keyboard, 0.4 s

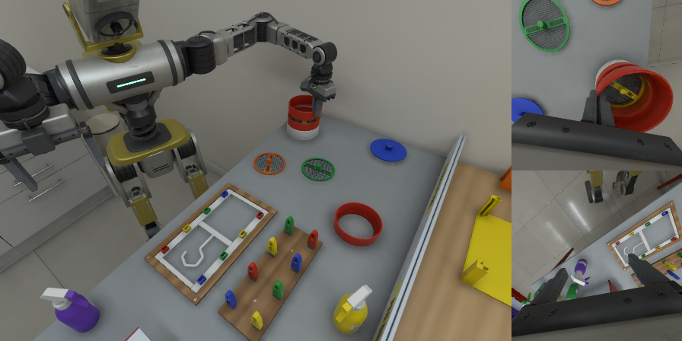R -374 361 379, 0 100 0, 86 0 52, 110. L 203 554 864, 0 100 0, -52 0 86, 4. Base. Camera 675, -2 70 72, 100 3 0

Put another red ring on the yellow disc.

L> a1 f5 x4
